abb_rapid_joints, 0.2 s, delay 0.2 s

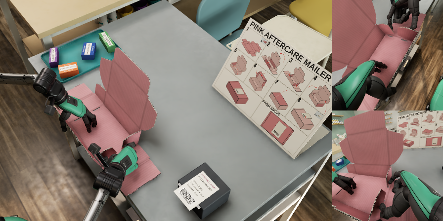R joints 54 55 -59 95 80 -31 42, 584 -133 865, 0 71 -70, 100 0 1, 41, tips 15 8 118, 15 85 118, 6 44 74, -10 40 66, -22 39 60. L joints 65 29 -60 94 56 -84 28, 517 52 856, -30 7 -95, -85 44 30, 78, tips 19 -22 125, 21 -106 124, -2 -123 120, -12 -107 122, -28 -104 102. Torso joints 228. Base. Camera 324 -758 1895, 38 50 -78, 80 -60 0
T_ROB_R: MoveAbsJ [54.1,55.0,-58.6,95.5,80.5,-30.7,41.6], vmax, fine, tool0;
T_ROB_R: g_MoveTo 41.3;
T_ROB_R: Set_thumb [14.9,7.8,117.6];
T_ROB_R: Set_index [15.2,84.6,118.2];
T_ROB_R: Set_middle [6.2,43.7,74.1];
T_ROB_R: Set_ring [-9.9,39.9,65.9];
T_ROB_R: Set_little [-21.5,39.1,59.8];
T_ROB_L: MoveAbsJ [65.1,28.9,-59.6,93.6,56.1,-84.3,28.0], vmax, fine, tool0;
T_ROB_L: g_MoveTo 77.9;
T_ROB_L: Set_thumb [19.4,-21.7,125.5];
T_ROB_L: Set_index [21.0,-106.2,123.9];
T_ROB_L: Set_middle [-1.7,-123.0,120.2];
T_ROB_L: Set_ring [-12.3,-107.3,121.9];
T_ROB_L: Set_little [-28.1,-104.4,102.2];
Set_torso [227.8];
Set_base [0.0,0.0,0.0];

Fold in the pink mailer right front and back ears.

T_ROB_R: MoveAbsJ [54.6,53.9,-58.9,95.3,77.6,-30.8,44.6], vmax, fine, tool0;
T_ROB_R: g_MoveTo 55.7;
T_ROB_R: Set_thumb [16.5,-2.8,124.3];
T_ROB_R: Set_index [15.6,98.4,125.3];
T_ROB_R: Set_middle [6.2,43.7,74.2];
T_ROB_R: Set_ring [-9.7,40.5,65.8];
T_ROB_R: Set_little [-21.4,39.2,59.8];
T_ROB_L: MoveAbsJ [65.3,27.4,-60.2,90.0,58.2,-85.5,26.1], vmax, fine, tool0;
T_ROB_L: g_MoveTo 77.6;
T_ROB_L: Set_thumb [18.9,-22.8,125.4];
T_ROB_L: Set_index [20.9,-105.9,123.5];
T_ROB_L: Set_middle [2.5,-123.1,121.5];
T_ROB_L: Set_ring [-12.4,-107.3,121.9];
Set_base [0.2,0.2,0.0];
